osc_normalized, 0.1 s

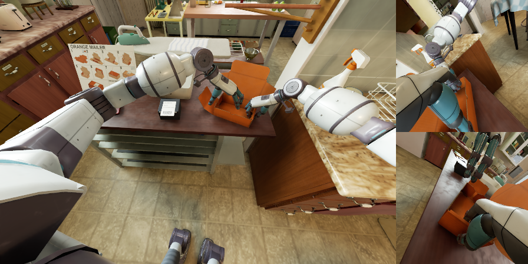R 790 -127 33, 8 -2 -100, 13 99 -1, 5, tips 21 49 152, 29 75 153, 5 75 153. L 711 53 144, 11 -4 -99, -11 99 -5, 119, tips 22 14 152, 30 -130 153, 6 -130 155. Base. Head 18 55. Camera 178 22 624, 55 18 -82, 31 -95 0

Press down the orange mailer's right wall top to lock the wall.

[0.009, -0.007, 0.002, -0.001, 0.000, 0.014, 1.00, 0.009, 0.045, -0.017, 0.001, -0.028, -0.009, 0.002, -0.009, -0.002, 0.000, 0.000, 0.000, 0.000, 0.000, 0.000, -1.00, 0.000, 0.000, 0.000, 0.000, 0.000, 0.000, 0.000, 0.000, 0.000, 0.000, 0.000, 0.000, 0.000, 0.000]
